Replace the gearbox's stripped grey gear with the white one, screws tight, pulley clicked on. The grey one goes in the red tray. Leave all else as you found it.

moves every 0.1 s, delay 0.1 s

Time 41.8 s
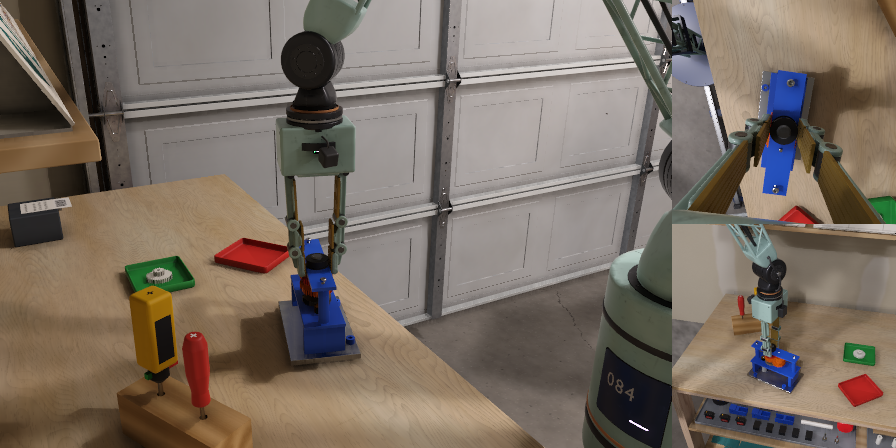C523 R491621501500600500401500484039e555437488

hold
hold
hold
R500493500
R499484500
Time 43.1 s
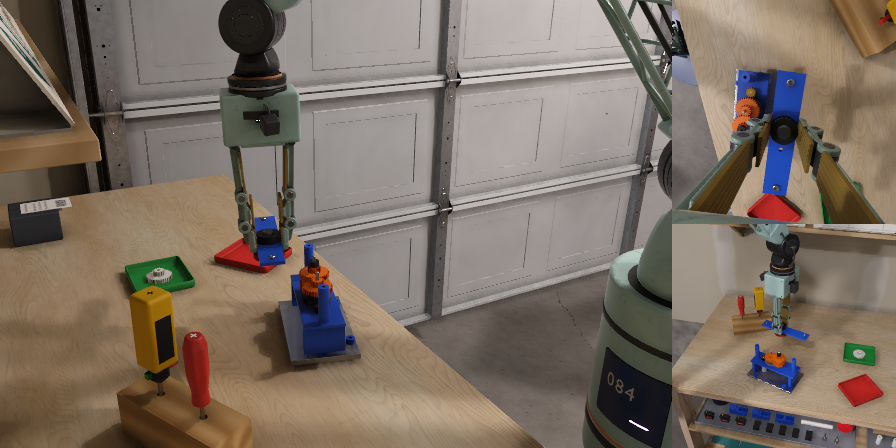C523 R468608498502600500401502484038e551439484

R448512490
R453524490
R466538493
R481548496
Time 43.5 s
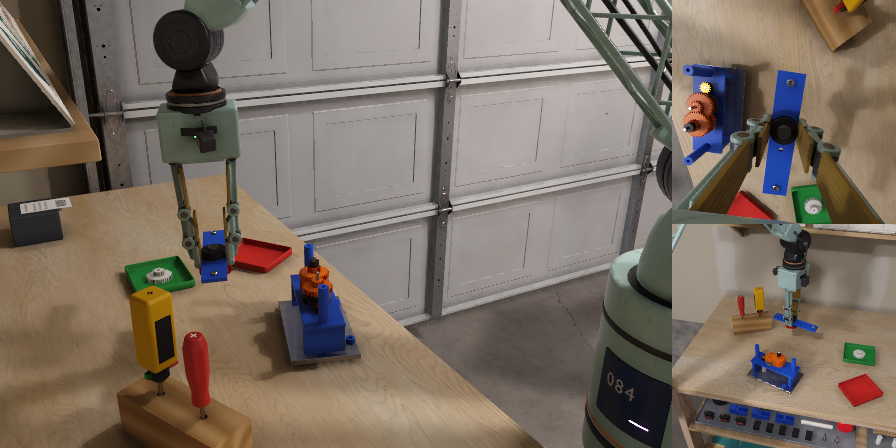C523 R447615494503600500401503484038e535451483

R492555499
R498555500
R501550500
R501543500
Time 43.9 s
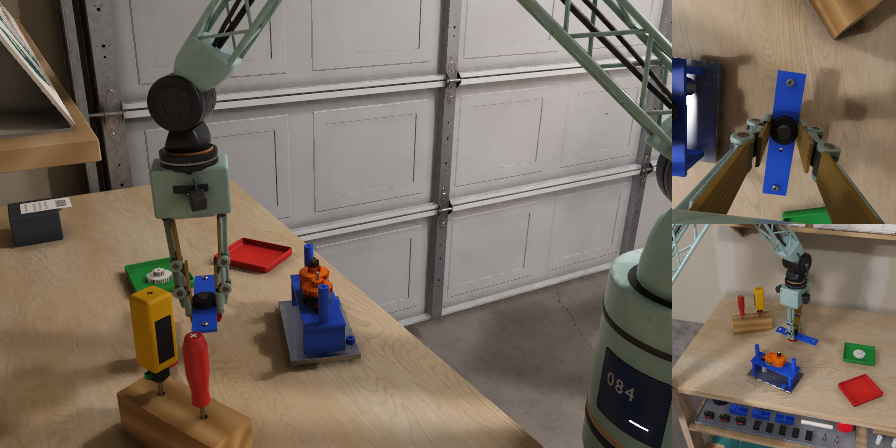C523 R443635493501600500401501484038e522464484

R501530500
R501518500500500501519
R501507500
hold
